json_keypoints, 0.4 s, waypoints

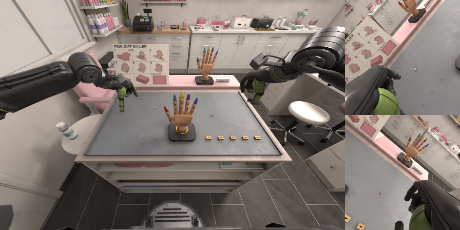R 458 -289 269, 0 1 -100, 100 -1 0, 28, tips 16 17 107, 16 76 107, 6 44 74, -10 40 66, -21 39 60. L 524 191 202, -1 0 -100, -93 36 1, 69, tips 15 10 124, 15 -104 124, 6 -43 74, -10 -40 66, -22 -39 60. Base. Head -1 46. Camera 103 -2 542, 70 -1 -72, -2 -100 0
{"right": {"points": [457.8, -289.7, 389.0, 434.1, -288.8, 269.0, 482.0, -289.2, 269.0], "thumb": [16.2, 17.1, 106.5], "index": [16.3, 76.4, 107.4], "middle": [6.3, 43.7, 74.2], "ring": [-9.9, 39.9, 66.1], "little": [-21.0, 38.6, 59.7]}, "left": {"points": [525.3, 190.8, 322.4, 482.7, 206.7, 202.8, 565.8, 175.0, 202.1], "thumb": [15.3, 10.1, 123.7], "index": [15.0, -104.2, 124.2], "middle": [6.4, -43.4, 74.0], "ring": [-9.8, -40.3, 65.6], "little": [-21.6, -38.7, 59.9]}, "base": [0.0, 0.0, 0.000], "head": [-0.016, 0.799]}

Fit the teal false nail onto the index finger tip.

{"done": true}
